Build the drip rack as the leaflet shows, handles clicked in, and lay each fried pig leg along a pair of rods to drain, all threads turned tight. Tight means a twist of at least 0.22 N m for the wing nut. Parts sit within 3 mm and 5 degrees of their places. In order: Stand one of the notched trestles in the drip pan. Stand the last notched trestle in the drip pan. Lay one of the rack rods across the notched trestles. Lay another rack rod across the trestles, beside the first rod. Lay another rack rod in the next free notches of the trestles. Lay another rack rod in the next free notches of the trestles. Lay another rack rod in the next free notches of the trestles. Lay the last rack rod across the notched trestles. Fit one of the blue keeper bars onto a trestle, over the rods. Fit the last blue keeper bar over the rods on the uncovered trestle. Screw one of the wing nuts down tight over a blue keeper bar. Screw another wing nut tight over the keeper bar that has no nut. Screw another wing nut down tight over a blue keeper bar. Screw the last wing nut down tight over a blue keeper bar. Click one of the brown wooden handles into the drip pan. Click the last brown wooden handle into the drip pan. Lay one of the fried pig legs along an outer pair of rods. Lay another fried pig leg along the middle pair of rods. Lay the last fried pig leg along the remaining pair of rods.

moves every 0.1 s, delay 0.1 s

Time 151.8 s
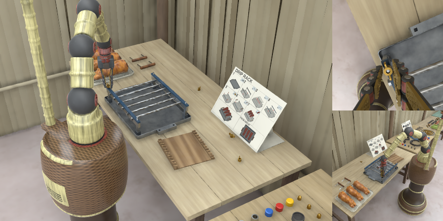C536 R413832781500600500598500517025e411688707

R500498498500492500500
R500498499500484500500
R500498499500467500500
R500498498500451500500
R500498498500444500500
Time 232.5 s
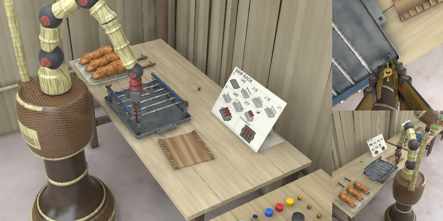C536 R462832701500600501498501400015e410674712

R500498498500498499500
R500498498500497499500
hold
R498498501499496500500
R498497501500491500500
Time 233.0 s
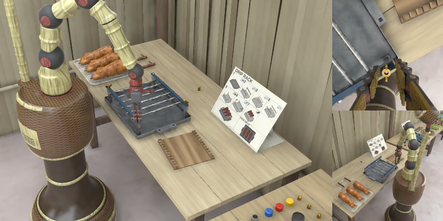C536 R462832700500600501501501400037e410674712

R498496501500484500500
R498497500500469499500
R498498500500455499500
R498499500500449500500
R499498500500448500500
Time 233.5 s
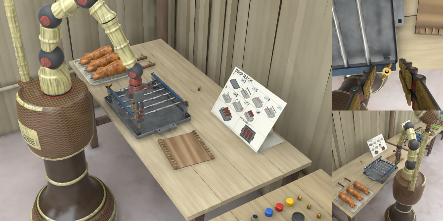C536 R462832701501600501554500416048e409673712

R499498500500448500500
R498498499499448499500
R498499500499448499500
R498499500500448500500
R499498500500448500500
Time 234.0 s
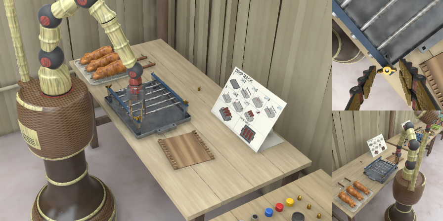C536 R462832701501600500600499499048e409673713

R499498500500448500500
R498498500500447500500
R498499500500447500500
R499499500500448500500
R499498500499448500500
